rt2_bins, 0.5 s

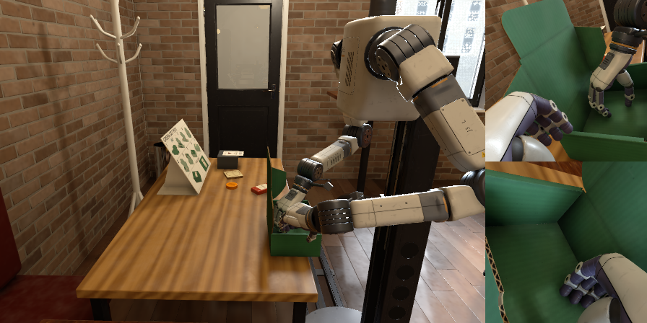R 272 -6 817, -1 0 -100, 79 61 -1, 41, tips 15 19 124, 21 75 124, 4 74 124, -13 77 122, -27 80 109. L 268 201 932, -6 -43 -90, -59 75 -31, 45, tips 15 -17 124, 21 -77 125, 4 -77 125, -13 -77 121, -27 -79 109. Base. Camera 418 993 1413, 2 -94 -33, -100 -2 0

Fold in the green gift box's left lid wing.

0 128 128 128 128 128 128 138 128 128 128 128 128 128 128 128 128 128 128 128 128 128 128 142 144 130 92 172 168 134 128 128 128 128 128 128 128 128 128 128 128 128 128 128 128 128 128 128
